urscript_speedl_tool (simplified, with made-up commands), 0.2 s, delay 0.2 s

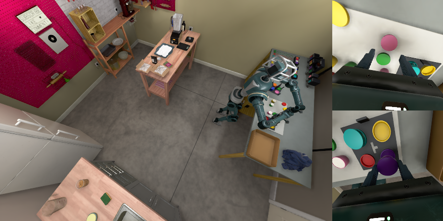R 1249 1373 454, 0 100 0, -48 0 -87, 54. L 1469 1401 553, -2 100 1, -49 0 -87, 69. Base. Camera 1476, -4 91 42, 100 4 0

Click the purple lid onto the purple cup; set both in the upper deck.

right: speedl(in_tool([-0.001, 0.002, 0.003, 0.00, 0.00, 0.00]), a=5)
right: rq_move(153)
left: speedl(in_tool([0.002, 0.001, 0.003, 0.00, 0.00, 0.00]), a=5)
left: rq_move(96)
set_base([0.000, 0.000, 0.00])
